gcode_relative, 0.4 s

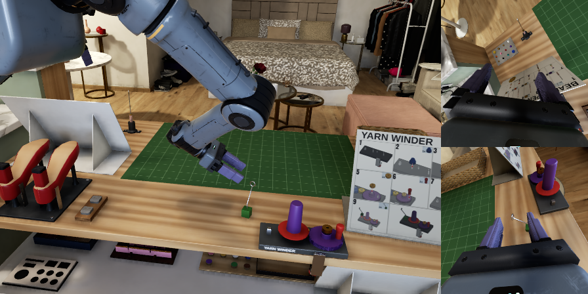R 430 -329 137, 27 -80 -54, -96 -25 -11, 52. L 533 336 411, 51 24 -82, -34 -83 -45, 94. Base. Camera -446 -650 661, 83 36 -43, 41 -91 2

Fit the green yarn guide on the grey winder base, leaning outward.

T1 G91 G1 X-10.9 Y37.0 Z-22.9 A6.7 B6.6 C-11.6 S52.0
